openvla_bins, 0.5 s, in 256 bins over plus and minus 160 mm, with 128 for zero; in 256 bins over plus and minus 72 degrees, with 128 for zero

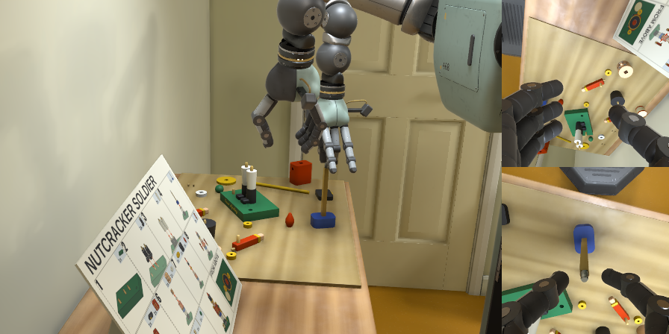R 177 -18 1354, -2 95 31, 21 31 -93, 32, tips 0 -26 145, 23 101 131, 0 24 147, -23 103 129. L 64 -51 1048, -7 84 54, -99 3 -17, 45, tips 0 33 145, 23 -30 146, 0 -30 146, -23 -30 146. Base. Camera 590, 2 -95 -32

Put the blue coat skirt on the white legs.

126 178 145 128 128 128 60 128 129 128 128 128 128 128 127 128 128 128 128 128 128 128 128 128 128 91 128 128 128 128 128 128 128 128 128 128 128 128 128 128 128
